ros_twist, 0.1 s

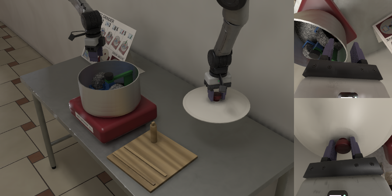R 156 -527 188, 0 0 -100, -58 81 0, 39. L 167 43 266, 0 0 -100, 98 17 0, 48. Base. Camera -1054 -811 987, 75 37 -55, 42 -91 -4

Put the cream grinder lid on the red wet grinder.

right_twist: {linear: {x: -0.030, y: 0.134, z: 0.186}, angular: {x: 0.02, y: 0.00, z: 0.58}}
right_gripper: {position: 0.001}
left_twist: {linear: {x: 0.125, y: 0.176, z: 0.003}, angular: {x: 0.01, y: -0.04, z: 0.69}}
left_gripper: {position: 0.048}
cmd_vel: {linear: {x: 0.000, y: 0.000}, angular: {z: 0.00}}
